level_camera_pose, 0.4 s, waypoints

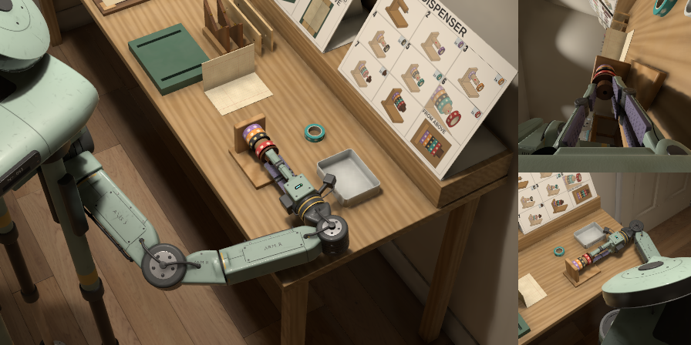R 23 1495 1300, -50 0 87, 21 97 12, 25. Base. Camera 1571, -1 76 65, 100 1 0
R506874575450500587521597512025 B500500500

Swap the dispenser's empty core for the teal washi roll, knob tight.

R506874575450500587570559540037
